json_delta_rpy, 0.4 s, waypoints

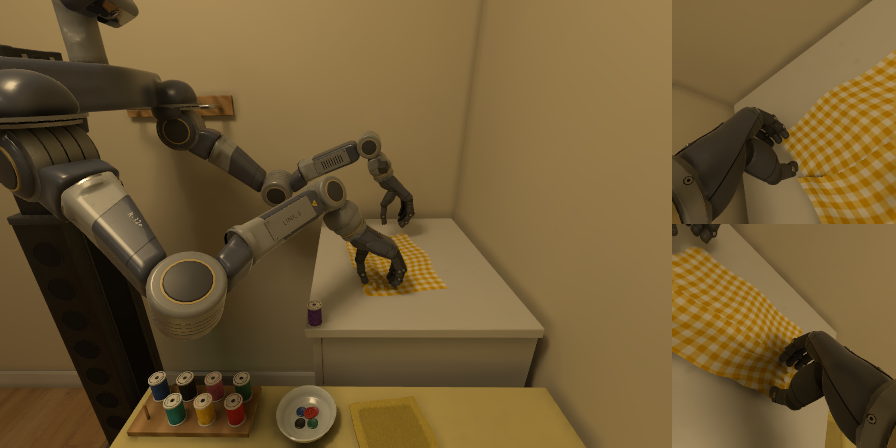R 592 -48 125, 2 1 -100, 99 14 2, 42, tips 15 18 124, 21 75 125, 4 75 126, -13 76 122, -28 78 110. L 663 208 156, -18 -3 -98, -98 -8 18, 38, tips 15 -20 125, 21 -73 125, 4 -73 125, -13 -74 122, -28 -76 109. Camera 518 -667 516, -3 92 -39, 100 2 -2

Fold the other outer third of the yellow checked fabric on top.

{"right": {"position": {"x": 0.1, "y": 0.0, "z": -10.9}, "thumb": {"thumb_x": 0.2, "thumb_y": 0.0, "thumb_z": 0.0}, "index": {"index_x": 0.0, "index_y": 0.1, "index_z": 0.0}, "middle": {"middle_x": 0.0, "middle_y": 0.1, "middle_z": 0.0}, "ring": {"ring_x": 0.0, "ring_y": 0.1, "ring_z": 0.0}, "little": {"little_x": 0.1, "little_y": 0.2, "little_z": 0.0}}, "left": {"position": {"x": 11.9, "y": 7.4, "z": -11.6}, "rotation": {"roll": 2.0, "pitch": -11.3, "yaw": 2.9}, "thumb": {"thumb_x": 0.2, "thumb_y": 0.4, "thumb_z": 0.0}, "middle": {"middle_x": 0.0, "middle_y": 0.2, "middle_z": -0.1}, "ring": {"ring_x": -0.2, "ring_y": -0.5, "ring_z": 0.3}, "little": {"little_x": 0.1, "little_y": -0.1, "little_z": 0.0}}}
